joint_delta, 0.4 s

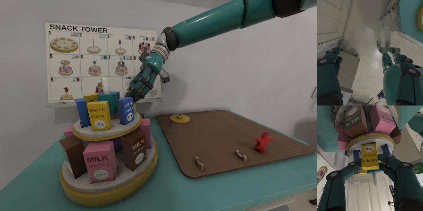R joints 96 74 -89 92 -36 59 22, 492 -167 198, -6 68 -73, -99 2 11, 30, tips 0 -24 145, 12 23 146, -12 22 147. L joints 93 103 -52 126 -60 101 -38, 312 325 322, 0 0 -100, 0 -100 0, 126, tips 0 75 145, 12 -74 147, -12 -74 147. Torso joints 470. Base. Head -35 18. Camera 184 -53 264, 78 -54 -31, -57 -82 0

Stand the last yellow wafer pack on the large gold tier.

R538500477537434478551485t500507498i500492498m500497499 B500500500 E501500
